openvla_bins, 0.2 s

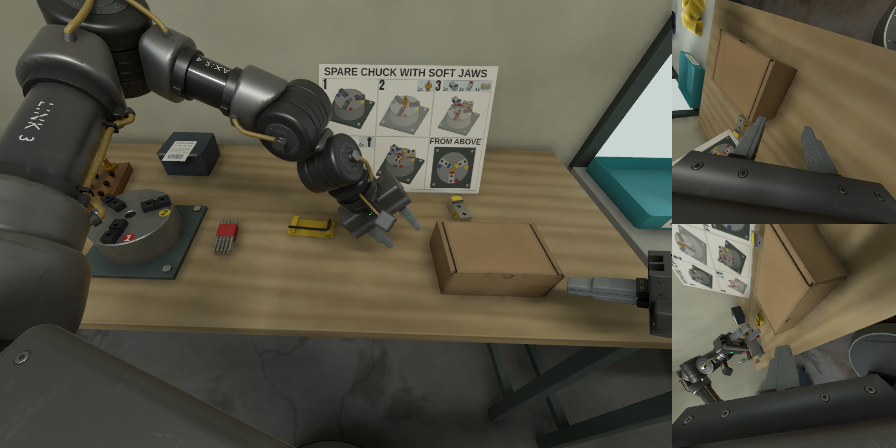R 359 93 447, -70 2 71, 44 79 42, 0. L 121 16 562, 62 49 62, -76 55 33, 50. Base. Head 22 47. Camera 528, 0 -68 -73

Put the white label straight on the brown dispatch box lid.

128 128 128 128 128 128 0 92 115 137 125 126 114 116 128 128 128 128 128
